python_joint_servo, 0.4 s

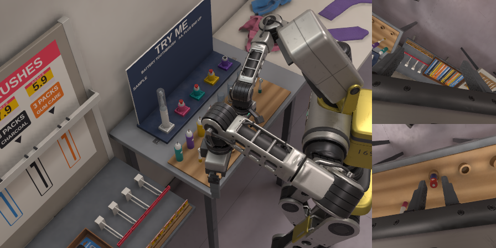R joints 76 41 -97 122 72 -82 105, 332 -123 63, 0 0 -100, 37 93 0, 29. L joints 11 138 16 100 143 -103 19, 292 341 476, 0 0 -100, 0 100 0, 110. Torso joints 424. Base. Camera 114 1000 1514, 23 -59 -77, -96 -27 -8
right.servo_j([1.324, 0.717, -1.695, 2.136, 1.260, -1.434, 1.830])
right.gripper.move(0.029)
left.servo_j([0.191, 2.406, 0.275, 1.739, 2.500, -1.806, 0.327])
left.gripper.move(0.110)
torso.move(0.424)
base.move(0.000, 0.000, 0.000)

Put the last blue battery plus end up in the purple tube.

right.servo_j([1.319, 0.724, -1.696, 2.141, 1.249, -1.424, 1.829])
right.gripper.move(0.010)
